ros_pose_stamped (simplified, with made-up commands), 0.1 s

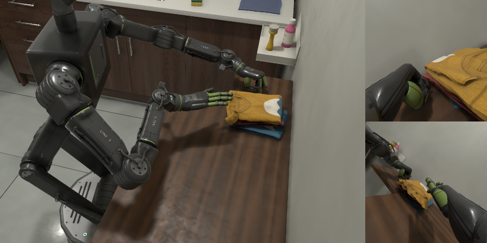R 495 5 83, 53 17 -83, 79 26 56, 14, tips 56 104 74, 22 112 122, 4 153 102, -18 145 97, -40 123 85. L 720 183 27, 38 -49 -78, -77 30 -56, 0, tips 21 -44 80, 17 -47 124, 7 -43 75, -10 -40 66, -22 -39 60. Base. Camera 442 -938 933, -4 72 -70, 100 6 1
right_pose: {position: {x: 0.4951, y: 0.0053, z: 0.0828}, orientation: {x: 0.563, y: 0.773, z: 0.235, w: 0.173}}
right_gripper: {position: 0.0135}
right_thumb: {thumb_x: 0.0557, thumb_y: 0.1039, thumb_z: 0.0745}
right_index: {index_x: 0.0216, index_y: 0.1118, index_z: 0.1217}
right_middle: {middle_x: 0.0043, middle_y: 0.1529, middle_z: 0.1022}
right_ring: {ring_x: -0.0181, ring_y: 0.1446, ring_z: 0.0971}
right_little: {little_x: -0.0396, little_y: 0.1227, little_z: 0.0847}
left_pose: {position: {x: 0.7201, y: 0.1829, z: 0.0271}, orientation: {x: -0.496, y: 0.804, z: -0.326, w: 0.038}}
left_gripper: {position: 0.0000}
left_thumb: {thumb_x: 0.0207, thumb_y: -0.0442, thumb_z: 0.0801}
left_index: {index_x: 0.0173, index_y: -0.0469, index_z: 0.1242}
left_middle: {middle_x: 0.0065, middle_y: -0.0433, middle_z: 0.0746}
left_ring: {ring_x: -0.0103, ring_y: -0.0398, ring_z: 0.0660}
left_little: {little_x: -0.0223, little_y: -0.0386, little_z: 0.0597}
base: {forward: 0.0000, left: 0.0000, turn_left: 0.000}

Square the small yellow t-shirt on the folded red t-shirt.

right_pose: {position: {x: 0.4951, y: 0.0055, z: 0.0828}, orientation: {x: 0.563, y: 0.773, z: 0.236, w: 0.173}}
right_gripper: {position: 0.0132}
right_thumb: {thumb_x: 0.0554, thumb_y: 0.1038, thumb_z: 0.0738}
right_index: {index_x: 0.0217, index_y: 0.1132, index_z: 0.1210}
right_middle: {middle_x: 0.0049, middle_y: 0.1530, middle_z: 0.1021}
right_ring: {ring_x: -0.0173, ring_y: 0.1444, ring_z: 0.0976}
left_pose: {position: {x: 0.7239, y: 0.1777, z: 0.0264}, orientation: {x: -0.495, y: 0.805, z: -0.326, w: 0.039}}
left_thumb: {thumb_x: 0.0206, thumb_y: -0.0443, thumb_z: 0.0799}
left_index: {index_x: 0.0167, index_y: -0.0481, index_z: 0.1245}
left_ring: {ring_x: -0.0104, ring_y: -0.0402, ring_z: 0.0668}
left_little: {little_x: -0.0222, little_y: -0.0386, little_z: 0.0596}
